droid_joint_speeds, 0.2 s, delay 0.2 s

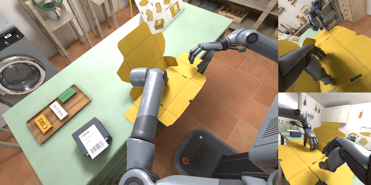R joints -22 39 6 136 82 -49 -9, 439 -186 71, 13 64 -76, 83 35 43, 28, tips 17 25 124, 26 69 124, 6 69 124, -15 69 121. L joints 55 50 -61 106 90 -56 -33, 518 19 18, 0 -1 -100, -1 100 -1, 81, tips 17 2 124, 28 -95 125, 6 -96 124, -17 -95 121. Torso joints 647. Base. Camera 311 339 646, 37 -32 -87, -75 -65 -8

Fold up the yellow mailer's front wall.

[-0.41, -0.31, 0.08, 0.16, 0.55, -0.01, -1.25, 0.71, 0.000, 0.000, 0.000, 0.000, 0.000, 0.000, 0.000, 0.000, 0.000, 0.000, 0.000, 0.000, 0.00, 0.00, 0.00, 0.00, 0.00, 0.00, 0.00, 0.13, 0.000, -0.001, -0.005, 0.000, 0.000, 0.000, 0.000, 0.000, 0.000, 0.000, 0.000, 0.000, 0.000, 0.000, 0.000, 0.00]
